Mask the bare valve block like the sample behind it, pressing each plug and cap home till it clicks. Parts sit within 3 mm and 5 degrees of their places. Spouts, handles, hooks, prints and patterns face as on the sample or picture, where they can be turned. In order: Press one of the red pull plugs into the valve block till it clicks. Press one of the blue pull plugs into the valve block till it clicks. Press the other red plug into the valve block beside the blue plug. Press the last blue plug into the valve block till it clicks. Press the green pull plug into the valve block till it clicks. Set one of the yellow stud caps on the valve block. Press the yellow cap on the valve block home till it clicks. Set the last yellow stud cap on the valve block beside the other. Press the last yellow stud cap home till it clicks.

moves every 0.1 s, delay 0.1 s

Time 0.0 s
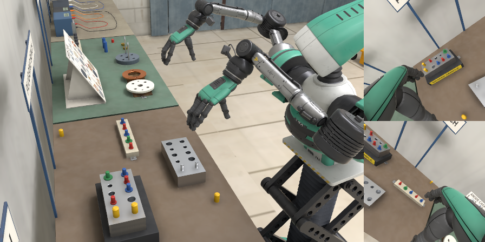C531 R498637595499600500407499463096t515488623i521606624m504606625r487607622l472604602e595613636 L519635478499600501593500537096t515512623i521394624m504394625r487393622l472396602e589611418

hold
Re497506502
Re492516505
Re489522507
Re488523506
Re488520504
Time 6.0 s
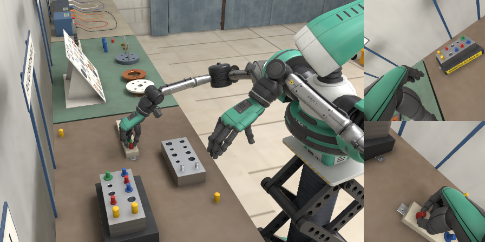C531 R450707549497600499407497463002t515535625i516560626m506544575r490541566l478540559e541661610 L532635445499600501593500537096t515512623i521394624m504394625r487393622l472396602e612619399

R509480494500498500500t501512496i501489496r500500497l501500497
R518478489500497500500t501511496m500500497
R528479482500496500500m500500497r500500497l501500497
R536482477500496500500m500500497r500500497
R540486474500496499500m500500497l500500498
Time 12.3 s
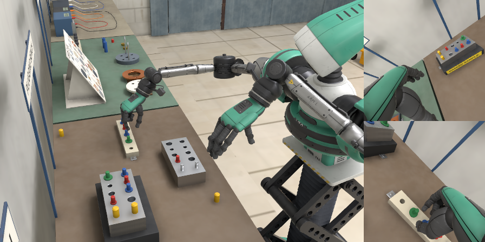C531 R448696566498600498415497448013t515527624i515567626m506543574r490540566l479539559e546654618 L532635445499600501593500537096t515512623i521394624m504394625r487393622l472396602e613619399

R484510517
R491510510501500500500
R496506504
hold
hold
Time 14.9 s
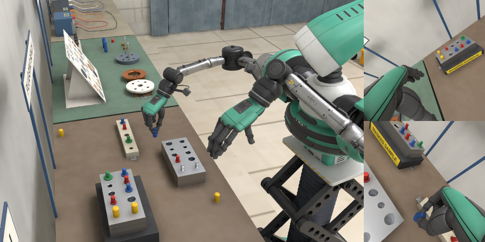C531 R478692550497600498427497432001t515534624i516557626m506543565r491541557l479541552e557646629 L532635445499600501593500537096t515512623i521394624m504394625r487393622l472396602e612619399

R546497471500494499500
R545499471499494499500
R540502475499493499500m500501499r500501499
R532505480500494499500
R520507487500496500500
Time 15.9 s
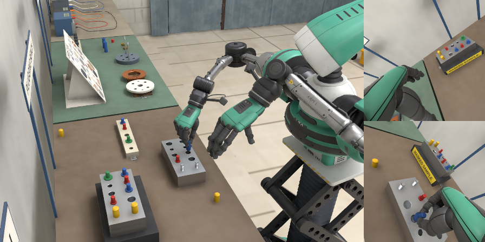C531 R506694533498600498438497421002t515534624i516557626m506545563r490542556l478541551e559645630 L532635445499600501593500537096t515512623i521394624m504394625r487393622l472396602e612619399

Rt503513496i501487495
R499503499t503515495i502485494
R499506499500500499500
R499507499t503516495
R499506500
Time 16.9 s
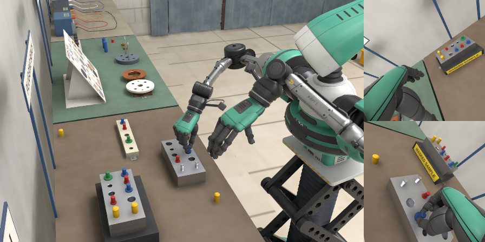C531 R506700533499600498438498421002t516535624i516557625m506545563r490542556l478541551e558647630 L532635445499600501593500537096t515512623i521394624m504394625r487393622l472396602e613619399

R501518501
R501518501t501515495i503485494
hold
R500510501
R500503500
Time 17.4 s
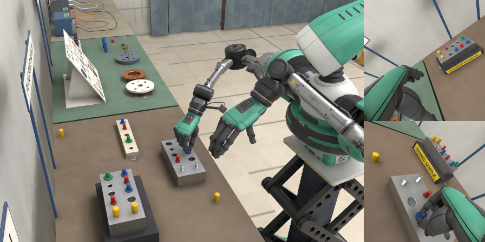C531 R506702533497600497438496421002t516535624i517557625m506545563r490542556l478541551e558647630 L533635445499600501593501537096t515512623i521394624m504394625r487393622l472396602e613619399

R501500500
R501498500500500500500
hold
hold
hold
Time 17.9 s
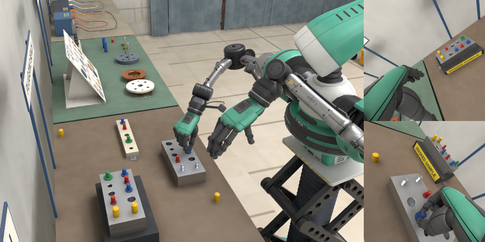C531 R506701533498600498438497421002t516535624i517557625m506545563r490542556l478541551e558647630 L532635445499600501593500537096t515512623i521394624m504394625r487393622l472396602e613619399

Rt501510497i501489496r500501499
Rt500506498i500493498
Rt500502499i500498499r499500500
R500500500t500499500i501500500r500499500
R500500500i501501500
R500498500t500499500i500502500
R499490501t500498500i500502500
R496484504500501500500t500494500i499506500m500500502r500500502l500499501
R485484512500503500500i499506500m500501504r500499504l501498503
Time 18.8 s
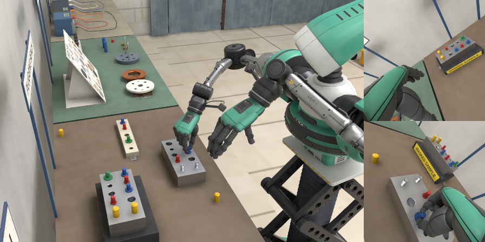C531 R506700533498600498438497421006t515532624i517560626m506545563r490542556l478541551e558647630 L532635445499600501593500537096t515512623i521394624m504394625r487393622l472396602e612619399

R473488520500505500500t500497500m500499505r500498507l501498505
R466492526500505500500i499502500m500498507l500499504
R461494530500505500500r500500504l500500502
R460496531500506500500m500499505r500500502l500500502
R460498531500506500500m500500502r500500502
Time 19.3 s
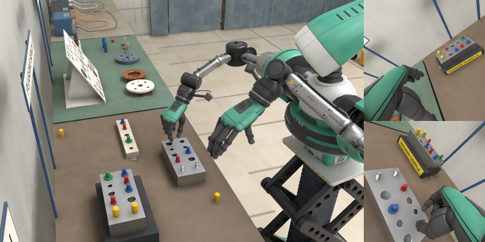C531 R491694544498600498432497427013t515527624i516566626m507543571r490540563l478539556e559644631 L532635445499600501593500537096t515512623i521394624m504394625r487393622l472396602e613619399

R460500531500505501500m500500502r500500502l500500502
R460501531500505501500e491504494
R460501531500506500500l501500502
R460501531500506501500
R460504531501506501500
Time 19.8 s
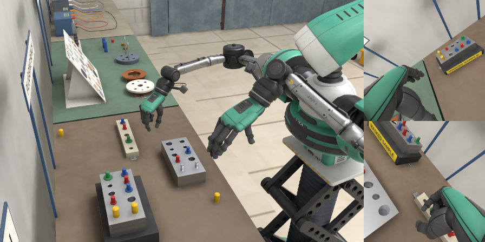C531 R469693561498600497425497434012t515527624i516566626m507543574r490540566l478539559e555647628 L532635445499600501593500537096t515512623i521394624m504394625r487393622l472396602e613619399

R460504531501506501500
R460505531500505501500
R461507530500505501500
R466509526501506500500
R473509521501506501500
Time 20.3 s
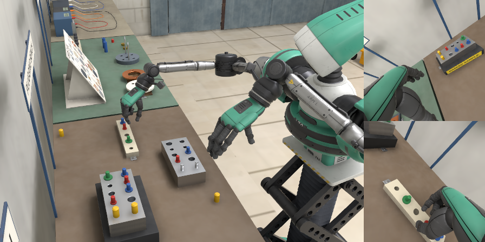C531 R445697579498600497418497443012t515527624i516566626m507543574r490540566l479539560e544655617 L532635445499600501593501537096t515512623i521394624m504394625r487393622l472396602e613619399

R482509514501504501500
R490509508
R495505503
R499502501500501501500
hold
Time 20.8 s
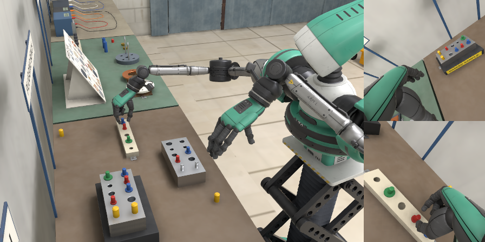C531 R438701584498600498415497447012t515527624i516566626m507543574r490540566l479539560e541656612 L532635445499600501593500537096t515512623i521394624m504394625r487393622l472396602e613619399

hold
R500506500
R500513500t500502500i500497500
R500515500t500504500i500495500
R501511501t500504500i500494500
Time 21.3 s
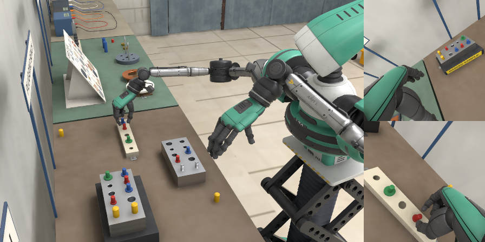C531 R438705585497600498415497447011t515528624i516565626m507543574r490540566l479539560e541658612 L532635445499600501593500537096t515512623i521394624m504394625r487393622l472396602e613619399

R501506500t499504500i500494500
Rt500504500i501494500
Rt500504500i501494500
R500498500t500502500i500499499
R500493500t500503499i500494498
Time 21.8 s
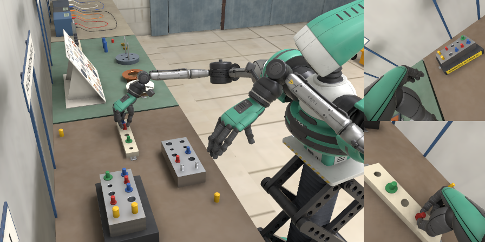C531 R438707585497600498415496447003t515533624i516558626m507543574r490540566l479539560e541658612 L532635445499600501593500537096t515512623i521394624m504394625r487393622l472396602e612619399

R502486499500499500500t501508497i501490496m500500498r500500498l500500498
R509481495500497500500t501511496i502487496m500500497r500500497l500500497
R518479489500495500500i502489496m500500497
R529482481500494500500t501512497i502489496m500500497r500500497l501500497e517487522
R536485476500495500500m500500497r500500497
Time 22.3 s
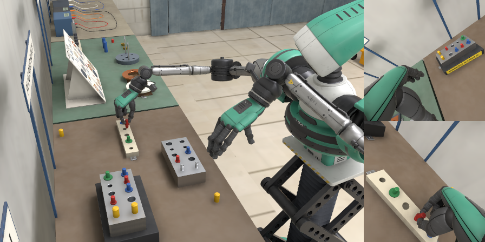C531 R443699581497600498418496443002t515533624i516556625m507543571r490540563l479539557e546654619 L532635445499600501593500537096t515512623i521394624m504394625r487393622l472396602e612619399

R540488474500495499500m500500497l501501498
R541490473500494499500m500500497r500500497l500500498
R541492472499494499500
R541493472499495499500t502511496m500500497r500501497l500500498
R541494473500495499500
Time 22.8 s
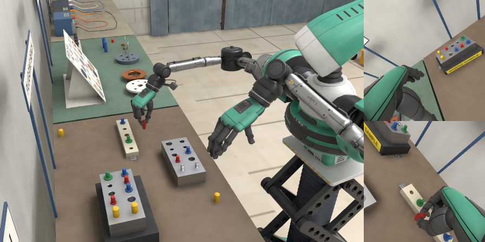C531 R463693568497600498424497436002t515534624i516556625m507544567r491540559l479539554e555648627 L532635445499600501593500537096t515512623i521394624m504394625r487393622l472396602e612619399

R541494473500494499500
R542496472499494499500m500501498r499501499l500501499
R541497472499494500500
R541498473500494500500
R540500474500495499500m500501499r500501499l500501499
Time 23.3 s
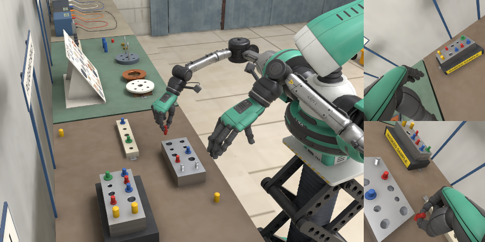C531 R486691554497600498431497428002t515534624i516556625m507544564r490542557l479540552e562640632 L532635445499600501593500537096t515512623i521394624m504394625r487393622l472396602e612619399

R534503477499495499500
R527505481499495499500
R518507488500496499500
R510507494500497500500
R504505498
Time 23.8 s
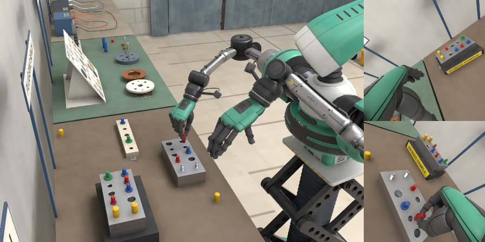C531 R502693543498600498437497422003t515534624i516556625m507546563r490542556l478541551e564638633 L532635445499600501593500537096t515512623i521394624m504394625r487393622l472396602e612619399

hold
R500500500
hold
Rt502513496i502488495r500501500
R499502499t502515495i502486494
R498506499500500499500
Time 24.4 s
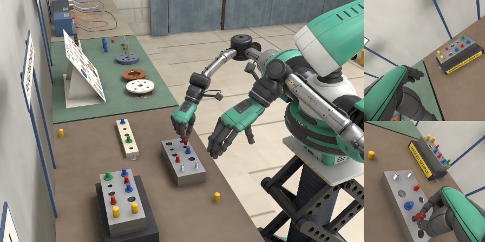C531 R503694542498600498438497421002t515534624i516556625m507546563r490543556l478541551e564638633 L532635445499600501593500537096t515512623i521394624m504394625r487393622l472396602e612619399

R498508499t503516495
R499507500
R500507500
R501509500
R501511500
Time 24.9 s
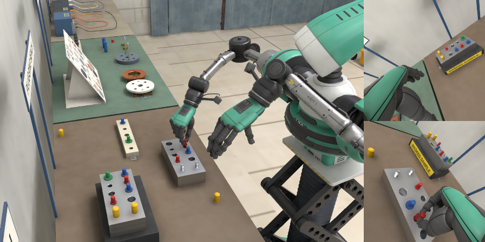C531 R503699542499600498438497421002t515534624i516556625m507546563r490543556l478541551e563640633 L532635445499600501593500537096t515512623i521394624m504394625r487393622l472396602e612619399

R500513500
R500514500
R501518501
R500517500
Rt501515495i503485495
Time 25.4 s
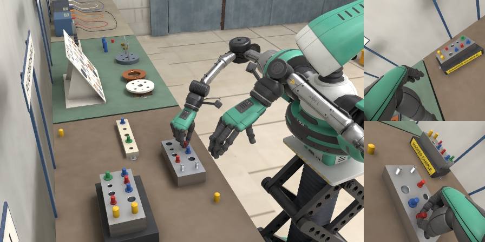C531 R503702542497600497438496421002t516534624i516556625m507546563r490543556l478541551e563641633 L533635445499600501593501537096t515512623i521394624m504394625r487393622l472396602e612619399

R500509501
R500502501
R501499500500500499500
R501498500
R501498500
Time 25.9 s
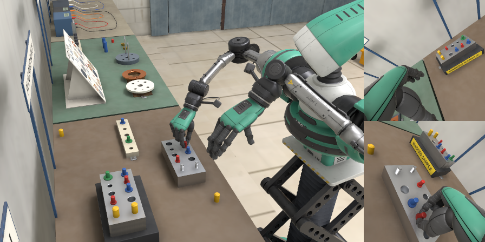C531 R503702542499600497438497422003t516533624i518555625m507545563r490543556l478541551e563640633 L532635445499600501593500537096t515512623i521394624m504394625r487393622l472396602e612619399

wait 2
Rt500512497i500489496
R501500500t500504499i500496499
R501499500t500499500i500501500
R500497500i501501500
R499490501t501498500i501502500
R495484504500501500500t500498500i500502500
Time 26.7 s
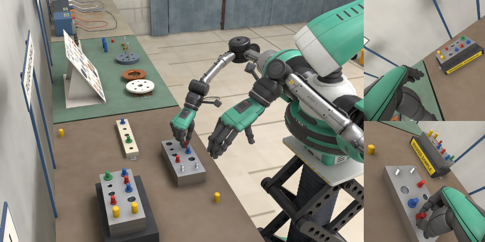C531 R503701542499600497438497421005t516531624i517558626m507545563r490543556l478541551e563640633 L532635445499600501593500537096t515512623i521394624m504394625r487393622l472396602e612619399

R485484513500505500500t500495500i500507500m500499502r500499501l500499501
R474488522500507500500i498508500m500499505r500500503l501498503
R465492528500508500500t499498500m500500506r500498506l500498505
R461495531500508500500m500500506r500499504
R460497533500508500500m500500503r500497504l500500502
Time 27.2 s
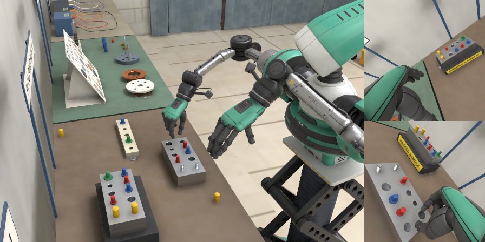C531 R492694550499600497431497427014t516527624i516566626m507544567r490542559l479539554e564638633 L533635445499600501593500537096t515512623i521394624m504394625r487393622l472396602e613619399

R459498533500508501500m499500502r500498503l501500502
R459498533501509501500m499500502r500499503
R460500533501509500500l500500502
R460501533500508500500m500500502r500501502l500500502
R460502532500508501500m500500502e485511490
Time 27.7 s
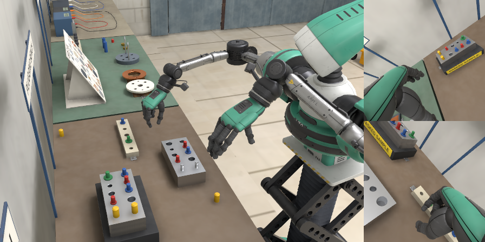C531 R470693568499600498421497439014t515527624i516567626m506544572r490540565l479539558e559644631 L532635445499600501593500537096t515512623i521394624m504394625r487393622l472396602e613619399

R460503532501508501500
R459503532501508501500l500500501
R460506533501508501500m500499501
R461506532501509501500
R466508528501509501500
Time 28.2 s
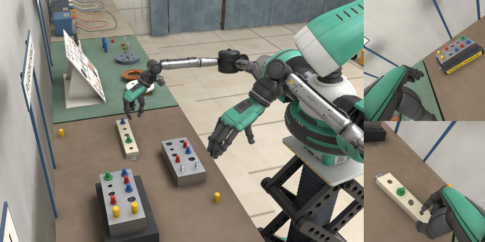C531 R446696588498600498412497453013t515527624i516567626m506544574r490540566l478539560e547652620 L532635445499600501593501537096t515512623i521394624m504394625r487393622l472396602e612619399

R472510522501508501500
R481510515501506501500
R489509508
R495505504501501501500
hold
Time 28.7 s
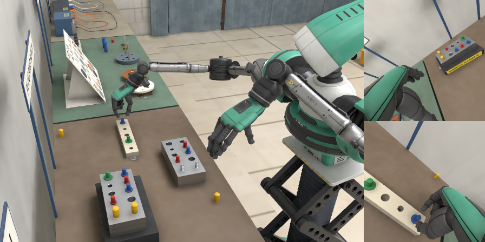C531 R434701596498600498407497462013t515527624i516567626m506543574r490540566l478539560e540655612 L532635445499600501593500537096t515512623i521394624m504394625r487393622l472396602e612619399

hold
hold
R500508500
R501515500t500503500i500496500
R501515500t500505500i500494500
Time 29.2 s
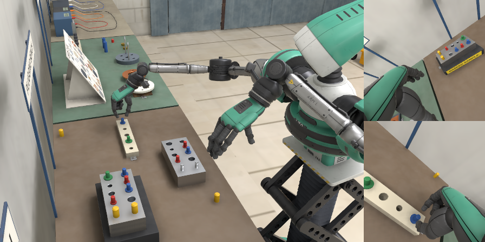C531 R434703597497600499407497463013t515527624i516567626m506543574r490540566l478539560e541656612 L532635445499600501593500537096t515512623i521394624m504394625r487393622l472396602e612619399

R500511500t500505500i500494500
R500506500t500504500i500493500
Rt500504500i501493500
Rt500504500i501493500
R500498500t500502499i501496498
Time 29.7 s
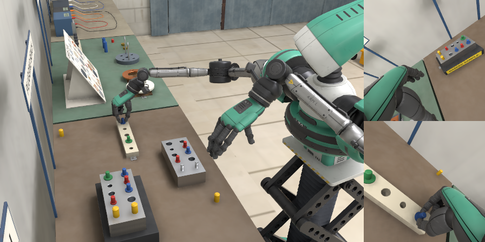C531 R434707597497600499407497463003t515533625i516558626m506543574r490540566l478539560e541657612 L532635445499600501593500537096t515512623i521394624m504394625r487393622l472396602e612619399

R500493500t500506498i501492497m500500499r500500499l501500499
R502486499t501511496i502488495m500500497r500500497l501500497
R509480494500498500500t501512496
R519479487500495500500t501512496i501488495m500500497r500500497l501500497
R530482480500494500500i501488496m500500497r500500497l501500497
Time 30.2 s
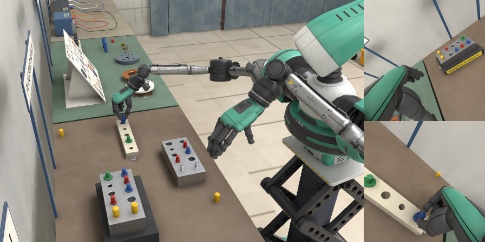C531 R436702595497600499408497462002t515534624i517557626m506543572r490540564l479539557e542656614 L532635445499600501593500537096t515512623i521394624m504394625r487393622l472396602e612619399

R537485475500494500500i502488496m500500497
R541488472500494499500m500500497r500500497l500500498
R542491471500495499500m500500497r499500497l500500498
R541492471499495499500
R541493471499494499500m500500497r500501498l500501498
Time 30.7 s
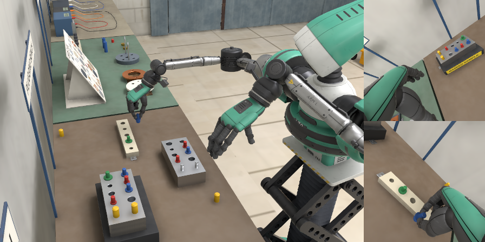C531 R457694581497600500413497451001t515534624i516557626m506544567r490540559l479539553e557646629 L532635445499600501593500537096t515512623i521394624m504394625r487393622l472396602e612619399

R542494471499494499500
R542495471499494499500
R542496471500494499500t502511497m500501498r499501499l500501499
R542497471500495500500
R541498471499495500500
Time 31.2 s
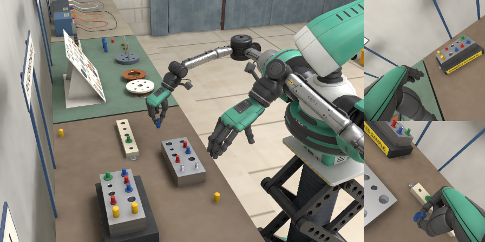C531 R480691565497600499418497442002t515534624i516556626m506544564r490541557l479541551e566635634 L532635445499600501593500537096t515512623i521394624m504394625r487393622l472396602e612619399

R540500472499494499500r500501499l500501500
R535503476500494499500
R528506481500495499500
R518507487500496499500
R510507493
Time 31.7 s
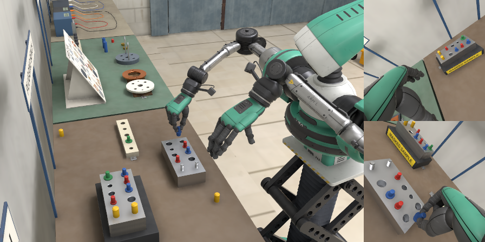C531 R498692553497600499424497435002t516534624i516556626m506545563r490542556l478542551e570631635 L532635445499600501593500537096t515512623i521394624m504394625r487393622l472396602e612619399

R504505497499499500500
hold
hold
hold
R499503500t502515495i502485494r500501499
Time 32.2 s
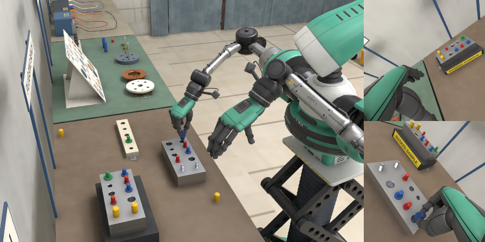C531 R500695552498600498425497434002t516534624i516556626m506545563r490542556l478542551e570631635 L532635445499600501593500537096t515512623i521394624m504394625r487393622l472396602e612619399

R498506500t502516495i502484494
R499507500
R500507500i503484494
R500507500
R500508500
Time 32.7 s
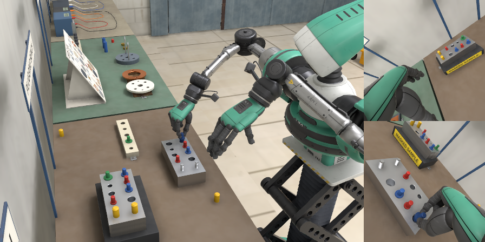C531 R500698551498600498425497434002t516534624i516556626m506545563r490543556l478542551e569632635 L532635445499600501593500537096t515512623i521394624m504394625r487393622l472396602e612619399

R500510500
R500512500
R500513500
R501517501501500500500
R500517501
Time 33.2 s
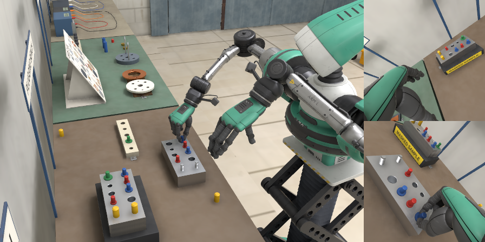C531 R500702551497600497425496434002t516534624i517555626m506545563r490543556l478542551e568634635 L533635445499600501593501537096t515512623i521394624m504394625r487393622l472396602e612619399

hold
R500510501
R500503501
R500500501
R500499501
